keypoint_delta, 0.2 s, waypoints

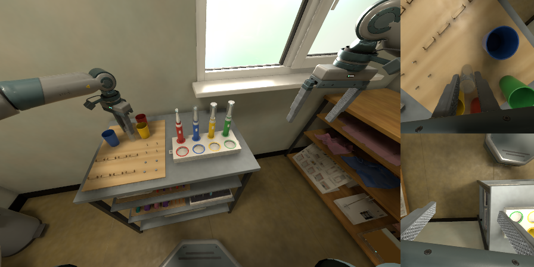R 380 284 366, 0 100 0, -100 0 -1, 128. L -364 463 495, 0 100 0, -91 0 41, 31. Base. Camera 1323, 0 70 71, 100 0 0

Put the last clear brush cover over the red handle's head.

R500500500500500500500500500 L501481500505500497494500503 B500500500
